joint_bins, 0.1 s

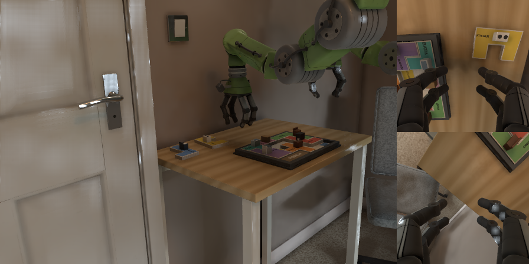R joints 16 -17 62 74 105 165 45, 447 -302 939, 0 0 -100, 72 69 0, 52, tips 19 -34 147, 18 34 146, -18 34 147, -18 -34 147. L joints -17 19 29 58 130 135 -36, 563 47 883, -1 0 -100, 100 -5 -1, 51, tips 18 33 147, 18 -34 146, -18 -34 147, -18 33 146. Torso joints 749. Base. Camera -219 892 1162, 73 -63 -26, -66 -75 -5

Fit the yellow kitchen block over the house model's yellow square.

128 128 128 128 128 128 128 105 128 128 128 128 128 128 128 128 128 128 128 128 134 145 117 114 136 116 127 104 128 128 128 128 128 128 128 128 128 128 128 128 128 128 128 128
